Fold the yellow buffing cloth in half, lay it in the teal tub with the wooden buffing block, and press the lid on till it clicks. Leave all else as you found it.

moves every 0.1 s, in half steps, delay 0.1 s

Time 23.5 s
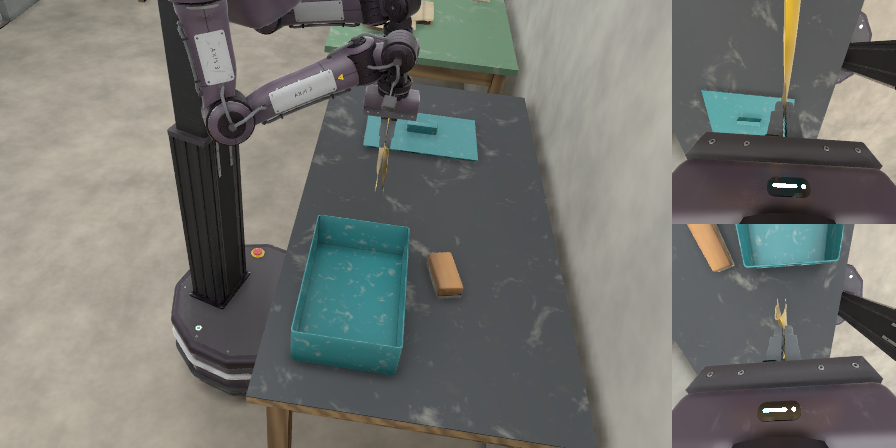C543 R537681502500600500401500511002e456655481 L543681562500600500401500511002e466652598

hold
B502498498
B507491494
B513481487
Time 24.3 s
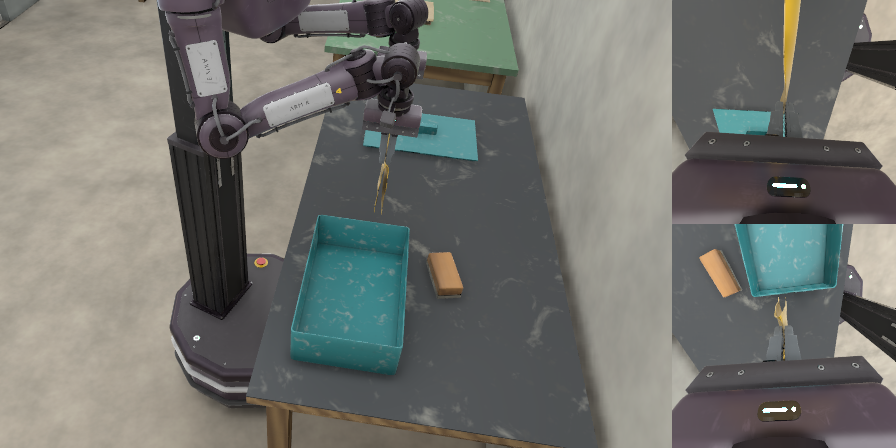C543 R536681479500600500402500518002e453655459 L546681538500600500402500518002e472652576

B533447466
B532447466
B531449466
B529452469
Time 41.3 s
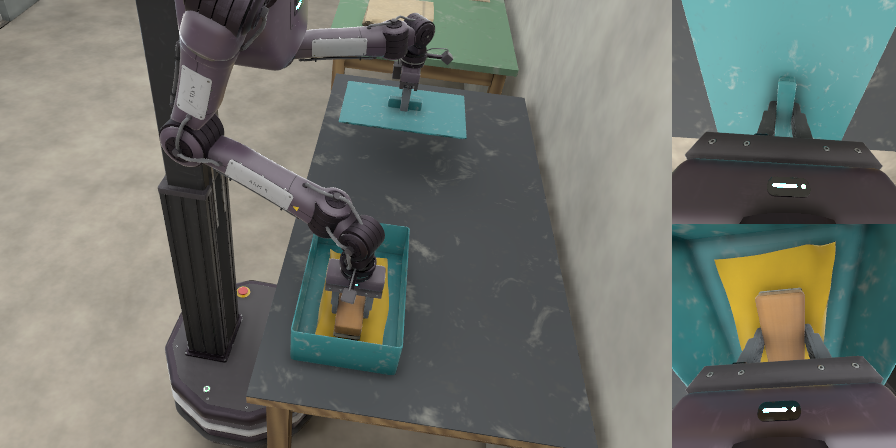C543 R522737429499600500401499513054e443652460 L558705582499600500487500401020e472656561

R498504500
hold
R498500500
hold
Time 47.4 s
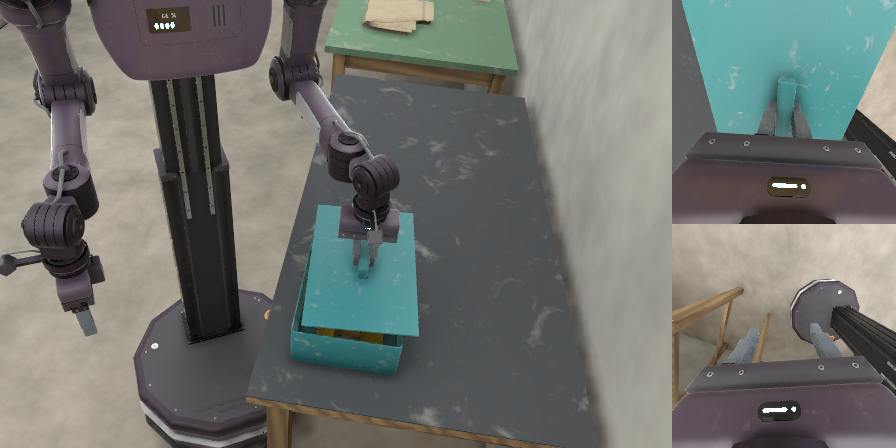C543 R403710401500600501460499592074e379651487 L526711441501600500400501508020e486653521

hold
L498498502500500502500
L500498502
hold
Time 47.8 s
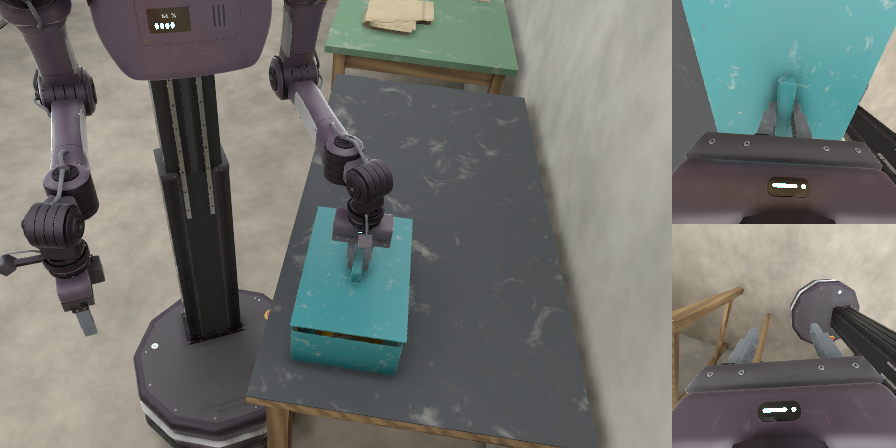C543 R403710401500600501460499592074e379651487 L524713440499600500401499513020e485653521

L500500502
L498504502500500498500
L498510502500500496500
L498512502
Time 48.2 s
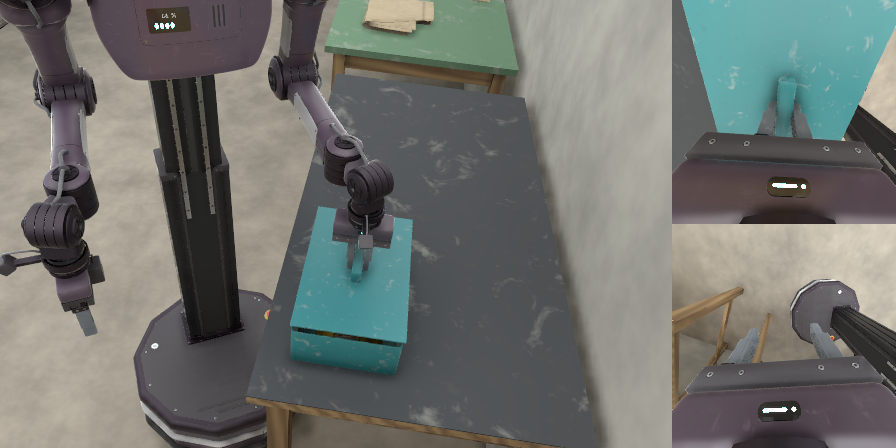C543 R403710401500600501460499592074e379651487 L524714440500600500401500513020e486653522

L498514502
L500514502
L500512502
L498506500
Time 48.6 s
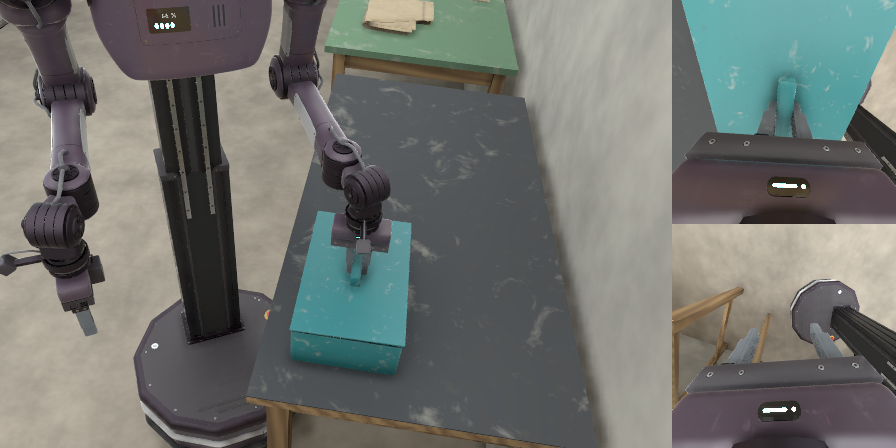C543 R403710401500600501460499592074e379651487 L524717441501600500401501513020e485653521

hold
hold
L500508502
L500514502
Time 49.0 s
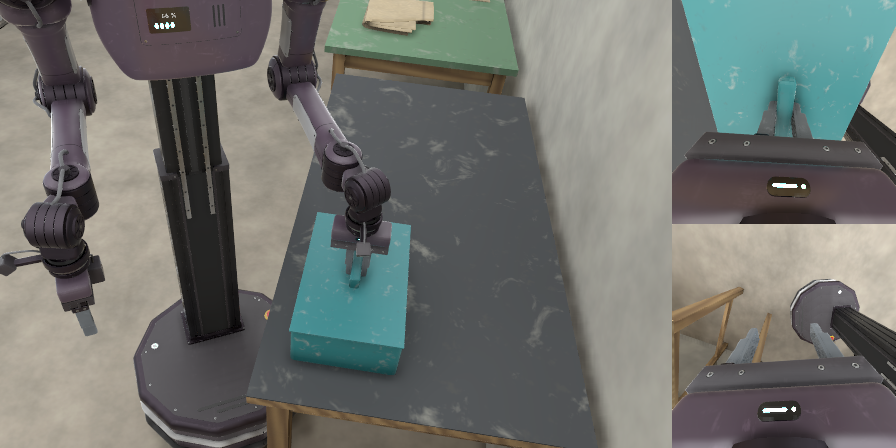C543 R403710401500600501460499592074e379651487 L523718441500600500401500513020e485653521

L500518502
L500520502
L500522502
L500520502
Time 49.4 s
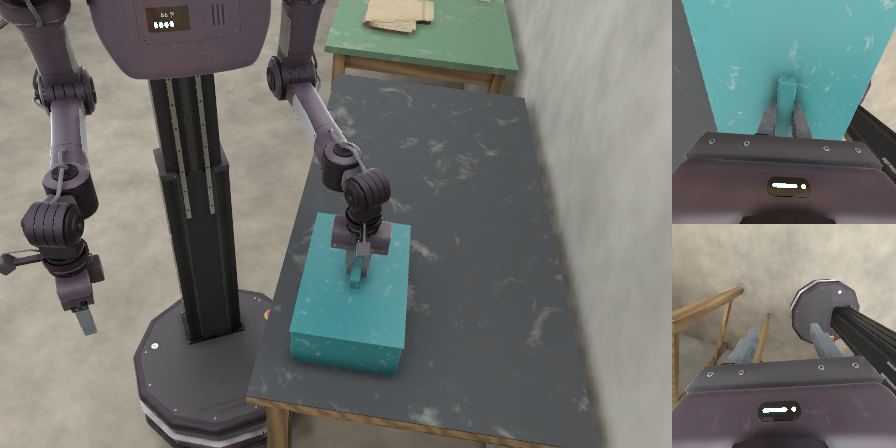C543 R403710401500600501460500592074e379651487 L524718441501600500401500513020e485653521

L500512502
L500504502
hold
L500502502
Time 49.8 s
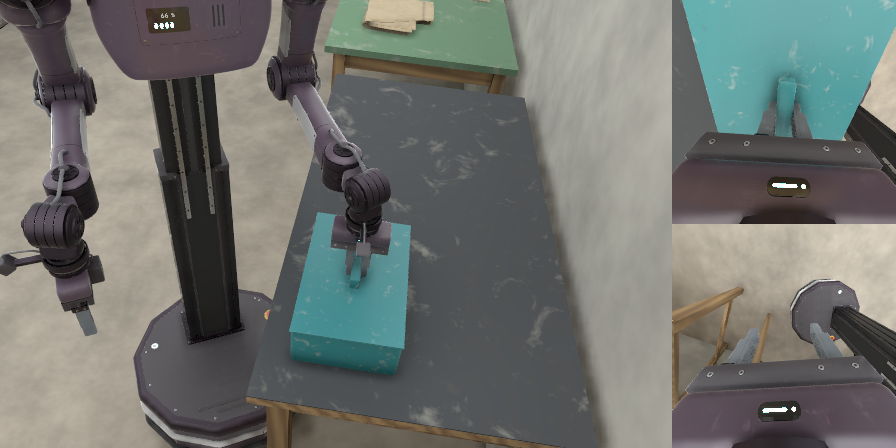C543 R403710401500600501460499592074e379651487 L524718441500600500401500513020e485653521

hold
hold
L500504502500500498518
hold
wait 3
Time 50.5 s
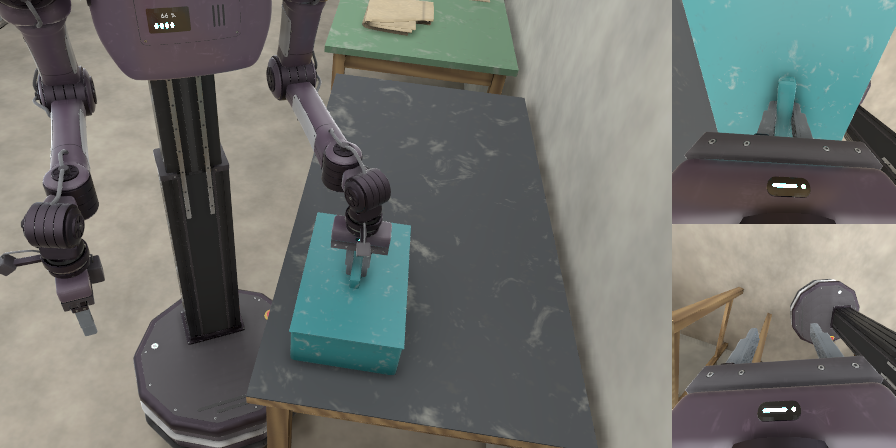C543 R403710401500600501460499592074e379651487 L524718441501600500401501513029e485653521

hold
L494492503500500500533
L494472503
L496446502
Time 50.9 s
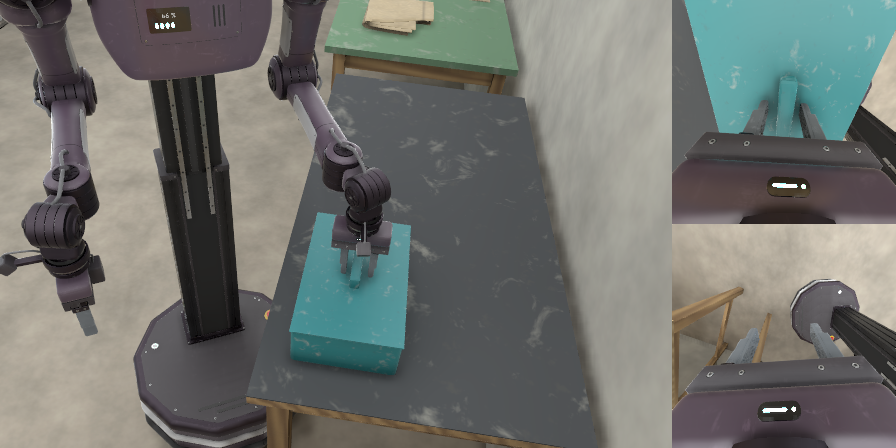C543 R403710401500600501460499592074e379651487 L523716441501600500401501513059e485653522

L493430507
L479426514
L462432524
L455446529
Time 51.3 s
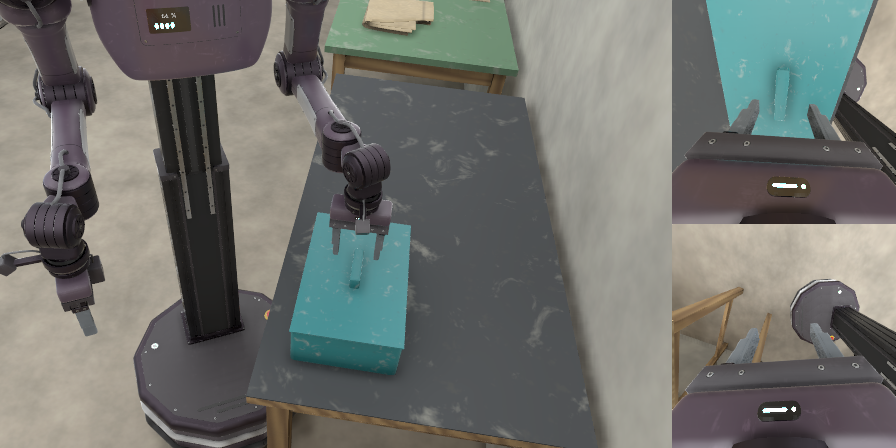C543 R403710401500600501460499592074e379651487 L520701443501600500401501513070e489651528

L461458528e524484540
L474472519e519488526
L489490507
L496500502
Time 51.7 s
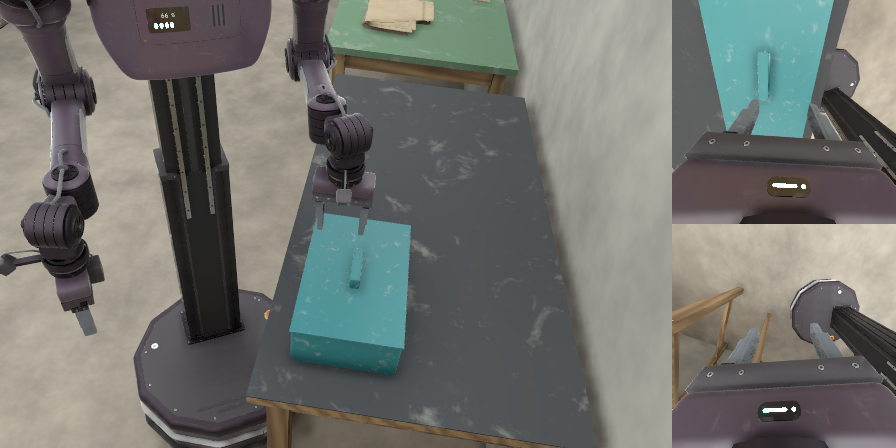C543 R403710401500600501460499592074e379651487 L513694447501600500401501513070e493649534

hold
hold
hold
hold
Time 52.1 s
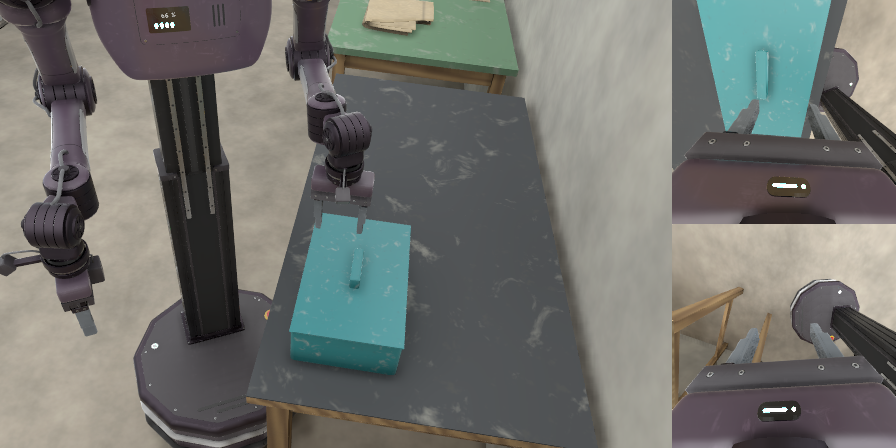C543 R403710401500600501460499592074e379651487 L513694447501600500401501513070e493649534

hold
hold
hold
hold
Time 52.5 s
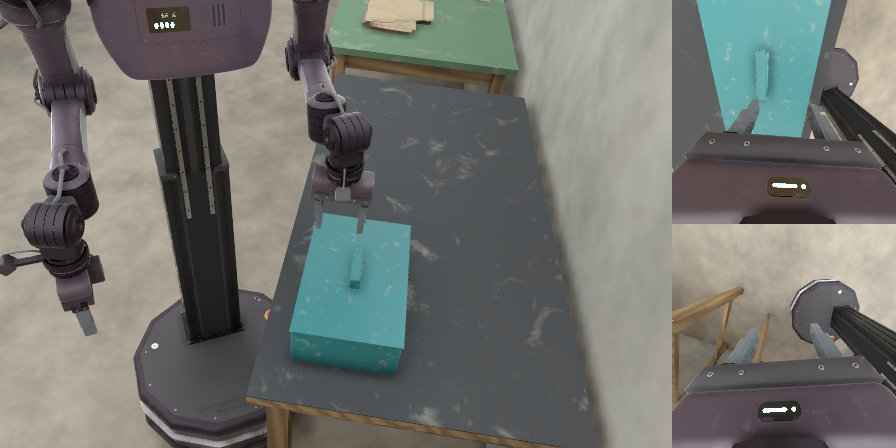C543 R403710401500600501460499592074e379651487 L513694447501600500401501513070e493649534

hold
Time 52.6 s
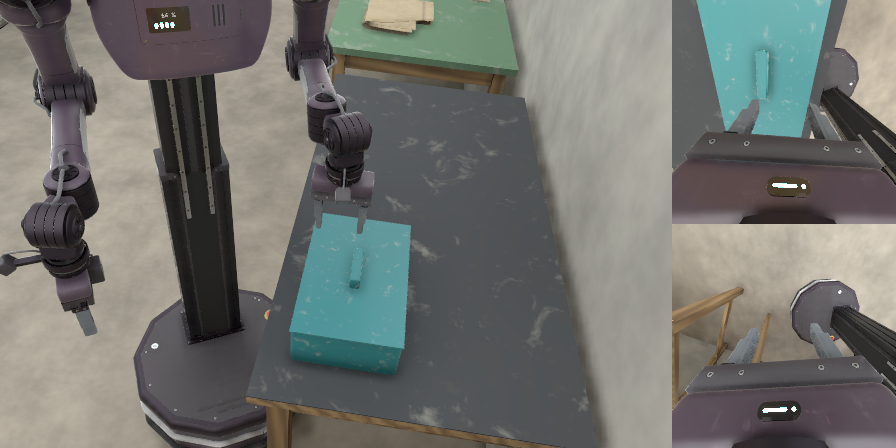C543 R403710401500600501460499592074e379651487 L513694447501600500401501513070e493649534

hold
hold
hold
hold
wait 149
done
